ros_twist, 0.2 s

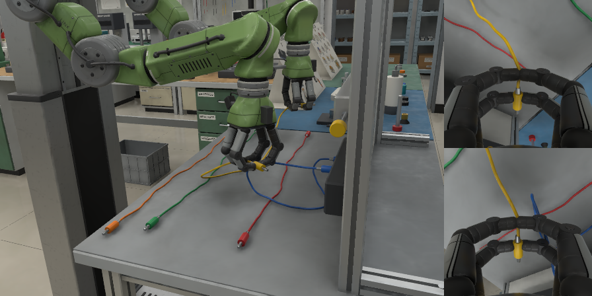R 468 -136 79, -3 -5 -100, 56 83 -6, 0, tips 18 -6 129, 18 4 129, -18 11 129, -18 -12 128. L 480 216 110, 0 1 -100, -54 84 0, 0, tips 18 6 129, 18 -4 129, -18 -11 128, -18 11 128. Base. Camera 719 -853 395, -38 86 -33, 92 39 -5

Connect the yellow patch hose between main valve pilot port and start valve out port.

right_twist: {linear: {x: 0.061, y: 0.113, z: 0.031}, angular: {x: -0.04, y: 0.03, z: 0.74}}
right_gripper: {position: 0.000}
right_thumb: {thumb_x: 0.000, thumb_y: 0.000, thumb_z: 0.000}
right_index: {index_x: 0.000, index_y: 0.000, index_z: 0.000}
right_middle: {middle_x: 0.000, middle_y: 0.000, middle_z: 0.000}
right_ring: {ring_x: 0.000, ring_y: 0.000, ring_z: 0.000}
left_twist: {linear: {x: 0.061, y: -0.041, z: 0.052}, angular: {x: 0.00, y: 0.00, z: -0.68}}
left_gripper: {position: 0.000}
left_thumb: {thumb_x: 0.000, thumb_y: 0.000, thumb_z: 0.000}
left_index: {index_x: 0.000, index_y: 0.000, index_z: 0.000}
left_middle: {middle_x: 0.000, middle_y: 0.000, middle_z: 0.000}
left_ring: {ring_x: 0.000, ring_y: 0.000, ring_z: 0.000}
cmd_vel: {linear: {x: 0.000, y: 0.000}, angular: {z: 0.00}}
